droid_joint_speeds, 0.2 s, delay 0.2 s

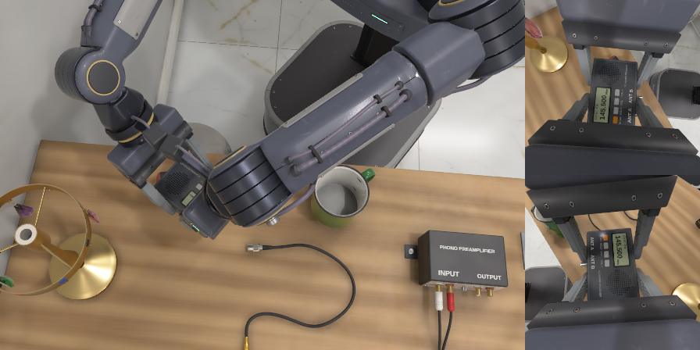R joints -10 75 -2 31 18 72 93, 679 28 98, -1 59 -81, 100 3 1, 80. L joints 0 68 21 37 -17 76 -76, 677 70 111, 1 -38 -92, -100 -3 0, 80. Torso joints 492. Camera 803 275 815, -28 -22 -94, -64 77 1

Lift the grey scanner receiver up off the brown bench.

[0.00, 0.00, 0.00, 0.00, 0.00, 0.00, 0.00, 0.36, 0.00, 0.00, 0.00, 0.00, 0.00, 0.00, 0.00, 0.06, 0.000]
